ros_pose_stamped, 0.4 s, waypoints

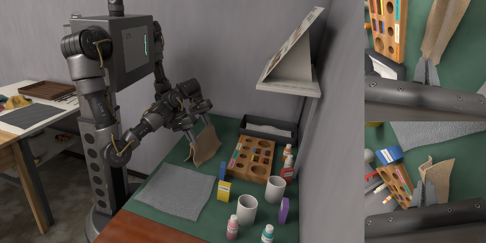R 419 -67 114, 48 1 -87, -87 11 -48, 5. L 442 122 112, 49 -3 -87, -87 10 -49, 4. Base. Camera 660 -933 668, -29 84 -45, 94 33 1
right_pose: {position: {x: 0.4191, y: -0.0669, z: 0.1144}, orientation: {x: -0.646, y: 0.721, z: -0.164, w: 0.189}}
right_gripper: {position: 0.0054}
left_pose: {position: {x: 0.4422, y: 0.1217, z: 0.1120}, orientation: {x: -0.647, y: 0.719, z: -0.181, w: 0.176}}
left_gripper: {position: 0.0043}
base: {forward: 0.0000, left: 0.0000, turn_left: 0.000}

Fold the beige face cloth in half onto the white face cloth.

right_pose: {position: {x: 0.4235, y: -0.0675, z: 0.1444}, orientation: {x: -0.638, y: 0.713, z: -0.189, w: 0.222}}
right_gripper: {position: 0.0069}
left_pose: {position: {x: 0.4447, y: 0.1205, z: 0.1400}, orientation: {x: -0.639, y: 0.710, z: -0.214, w: 0.206}}
left_gripper: {position: 0.0000}
